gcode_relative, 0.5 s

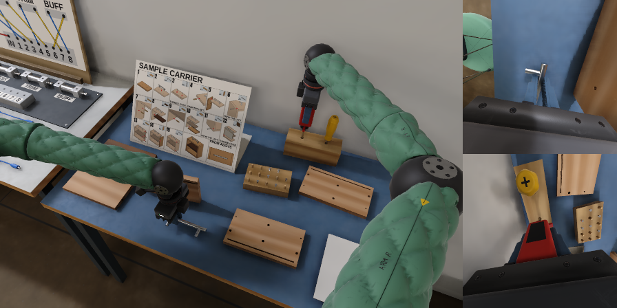R 1022 -146 180, 0 0 -100, -100 -9 0, 42. L 587 126 36, 0 0 -100, 100 -1 0, 11. Base. Camera 181 -216 931, 60 24 -76, 37 -93 0

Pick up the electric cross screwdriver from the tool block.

T1 G91 G1 X-49.4 Y21.4 Z83.6 A0.3 B0.0 C0.5 S31.8
T2 G91 G1 X9.4 Y68.7 Z95.1 A0.1 B0.1 C1.5 S0.0
